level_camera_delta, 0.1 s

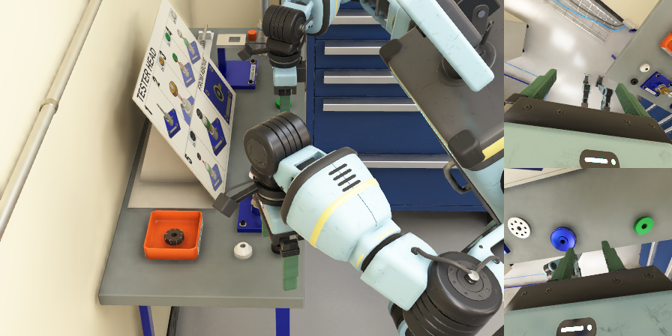R 41 1019 1527, 0 100 0, 0 0 100, 50. L 14 880 926, 0 100 0, -24 0 97, 110. Base. Camera 1091, -2 61 79, 100 3 0

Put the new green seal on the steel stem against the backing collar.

R504506551501500500500 L500500500 B500500500
